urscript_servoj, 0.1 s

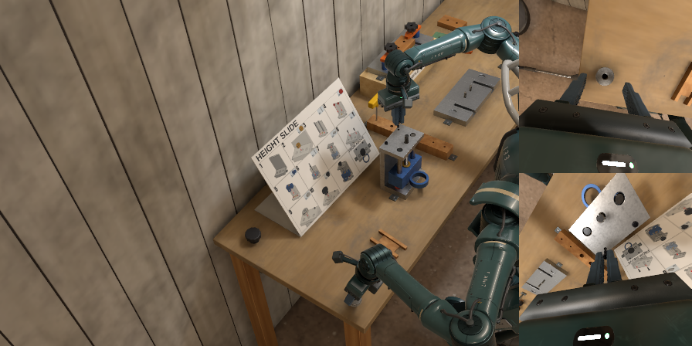R joints 110 17 -96 81 -71 94 -87, 482 -38 224, -1 0 -100, 49 87 -1, 7. L joints 87 108 -98 128 -103 64 22, 322 443 60, 31 -1 -95, -1 -100 0, 66. Torso joints 332. Base. Camera -235 1193 1531, 52 -46 -72, -77 -62 -15
servoj([1.9212, 0.2880, -1.6696, 1.4135, -1.2370, 1.6329, -1.5125]) # right
rq_move(238) # right
servoj([1.5178, 1.8862, -1.7151, 2.2372, -1.7954, 1.1092, 0.3878]) # left
rq_move(102) # left
set_torso([0.332])
set_base([0.000, 0.000, 0.0000])

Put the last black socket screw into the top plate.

servoj([1.9112, 0.2899, -1.6742, 1.4281, -1.2449, 1.6207, -1.5022]) # right
rq_move(254) # right
